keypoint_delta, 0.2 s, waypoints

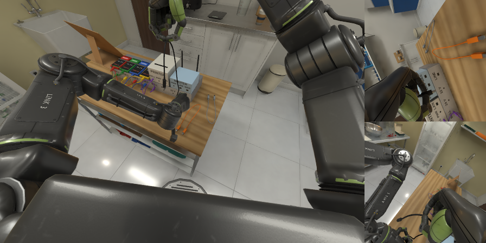R -45 167 372, -8 98 -17, -93 -1 37, 0, tips 18 38 106, 19 51 108, 7 45 64, -10 43 56, -22 42 51. L -37 451 406, -45 49 75, -89 -20 -41, 0, tips 17 -35 106, 19 -55 108, 7 -43 69, -10 -40 61, -21 -40 55. Base. Head 7 57. Camera 605, 0 84 54, 100 0 0

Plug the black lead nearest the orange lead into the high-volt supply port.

R500500500504500499496500502t501505498i501495497m500500499r500500500l501499501 L500500500t501494497i501507496m500500498r500500498l500499498 B500500500
